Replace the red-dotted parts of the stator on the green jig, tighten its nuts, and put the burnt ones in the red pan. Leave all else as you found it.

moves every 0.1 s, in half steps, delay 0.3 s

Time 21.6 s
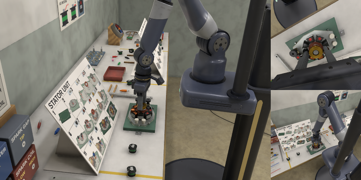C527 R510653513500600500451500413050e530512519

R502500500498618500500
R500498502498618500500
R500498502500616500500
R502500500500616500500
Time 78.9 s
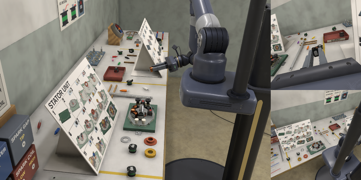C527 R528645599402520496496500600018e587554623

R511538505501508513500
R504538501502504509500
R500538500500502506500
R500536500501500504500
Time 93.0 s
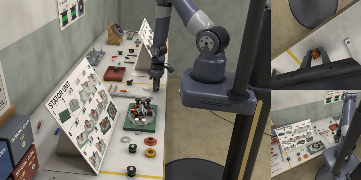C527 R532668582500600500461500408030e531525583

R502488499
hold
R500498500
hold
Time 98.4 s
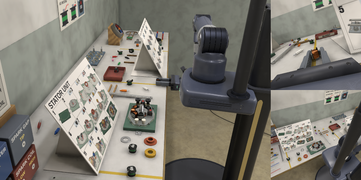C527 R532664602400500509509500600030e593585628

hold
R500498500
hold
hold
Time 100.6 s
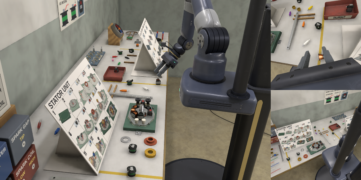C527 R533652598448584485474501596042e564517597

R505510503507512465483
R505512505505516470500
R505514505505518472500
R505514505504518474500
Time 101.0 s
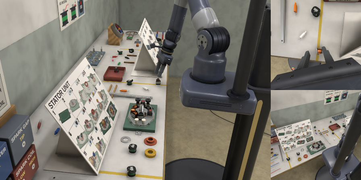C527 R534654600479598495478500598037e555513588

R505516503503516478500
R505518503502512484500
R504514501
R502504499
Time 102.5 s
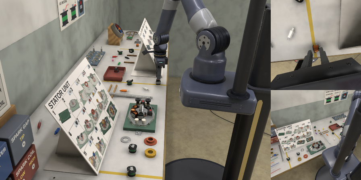C527 R536660602500600500495500600025e546518588

R500510500
R502510500
R502510499
R500510498
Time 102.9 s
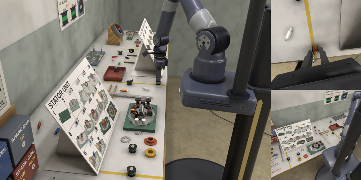C527 R535662603500600500495500600025e545520590

R500508500
R500500500
hold
hold
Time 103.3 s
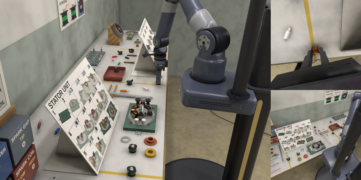C527 R536663603500600500495500600025e544521591

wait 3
R500500498500500500492
hold
hold
R500500500
hold
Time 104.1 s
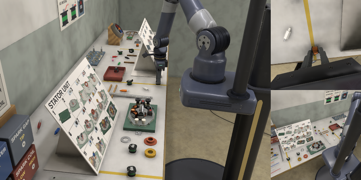C527 R536663602500600500495500600019e545521591

hold
R500494500
R500488500
hold
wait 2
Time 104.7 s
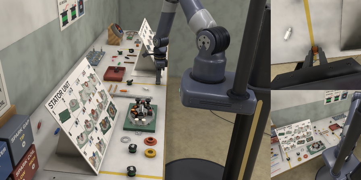C527 R535662603500600500495500600019e545520590

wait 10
R492482492
R482466481500498500500
R471466468500494500500
R465478458500492500500
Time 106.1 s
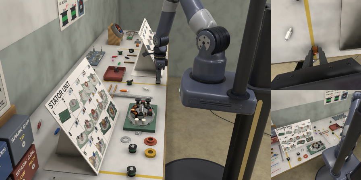C527 R535662602500600500495500600019e545519589

R458486446500488500500
R453488433500484500500
R453488426500484500500
R457488425498484501500
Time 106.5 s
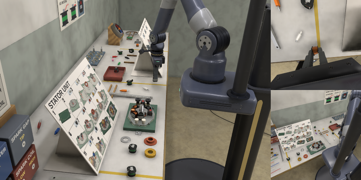C527 R529656595500600500490500600019e542514579

R464484421498482501500
R475480419500484500500
R487476418500484500500
R498472417498484501500
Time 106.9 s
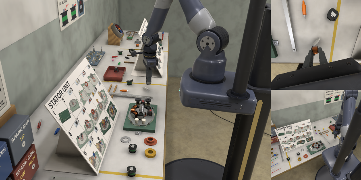C527 R519653579500600500478500598019e536511566

R501472416498484501500
R503472416500484500500
R504474417500484500500
R503478414498484500500
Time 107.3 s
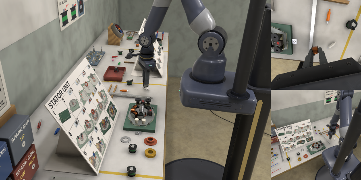C527 R516648561500600500466500594019e537506552

R501484414498486500500
R499490413498486500500
R501496414498486500500
R499500413498484501500
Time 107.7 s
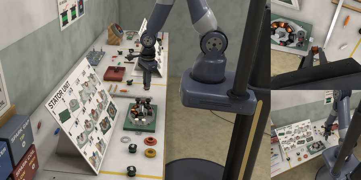C527 R516642540500600501454499589019e541502539

R497500413498484501500
R497502413498486500500
R498504425498488500500
R499508440498490500500
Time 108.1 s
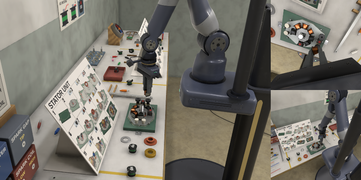C527 R516642524500600501445499584019e542502527

R499518456498492500500
R500526469
R500530484500498500500
R501530496
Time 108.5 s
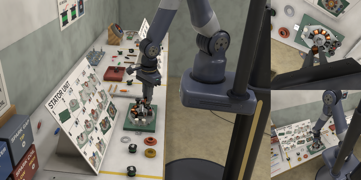C527 R516644508500600501438500578019e540505518

R500518502
hold
hold
hold
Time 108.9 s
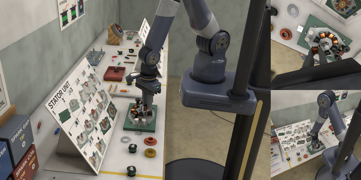C527 R515650505500600501437500577019e535509514

hold
R502500500
R502502500
R503504503498500501500
R505508503
R503510503
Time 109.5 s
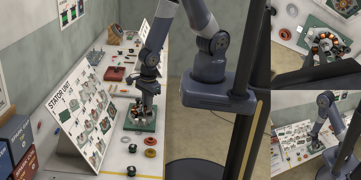C527 R515650505500600501437500577019e535510514

R501510502500498500500
R501510502
R501510502
R501510502
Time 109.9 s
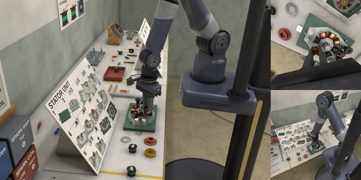C527 R516652505500600500437500577019e533511513

R501510502
R500510500
R500510500
R501510502
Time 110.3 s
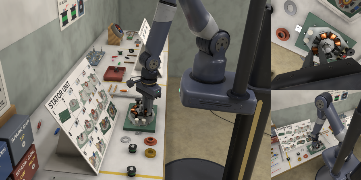C527 R516655506500600500436500577019e530513513

R501510502
R500510500
R500510500
R501498502
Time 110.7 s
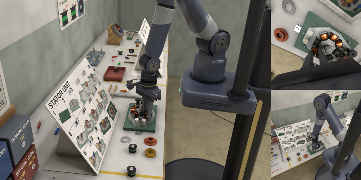C527 R516657506500600500436500577019e528515512

hold
R502500500
hold
hold
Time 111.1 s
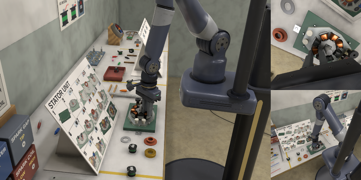C527 R516658506500600500436500577019e528515512

hold
R502498500500500500506
hold
R500500502
R500500502
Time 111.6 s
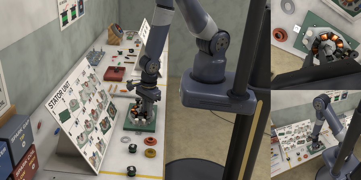C527 R516658505500600500436500577019e528515511

hold
hold
hold
hold
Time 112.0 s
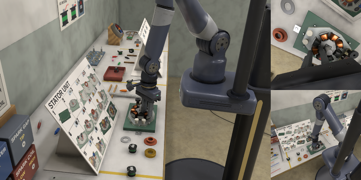C527 R516658505500600500436500577025e528515511

R503498503
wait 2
R501496502
R501478502
R501458502500498500500
R501448502500486500500
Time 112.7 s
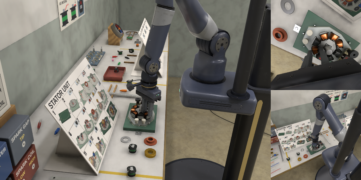C527 R516658506500600500436500577025e528515512

R505450505500468500500
R511464521500436500500
R518480535500412500500
R515508531500414500500
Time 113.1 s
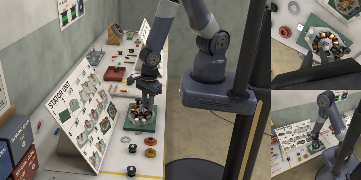C527 R516647506500600500423500564025e537507516

R510534519500430500500
R504544507500460500500
R501536502500488500500
R500520502
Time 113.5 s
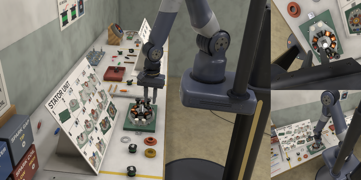C527 R519649512500600500401500515025e536507519

hold
hold
R502498500
hold
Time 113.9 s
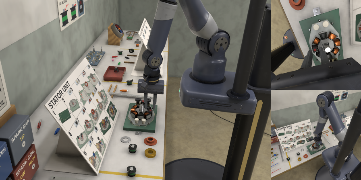C527 R519654512500600500401500510025e531511517

hold
R502508500
R502516500
R502518500
R500514500
R502508500
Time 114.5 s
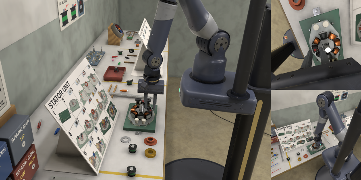C527 R519656512500600500401500510025e529513516

hold
hold
R500498502500500500492
hold
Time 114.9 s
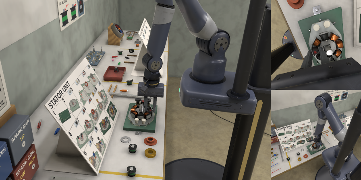C527 R519658512500600500401500510025e527515515

hold
R502500500
hold
hold
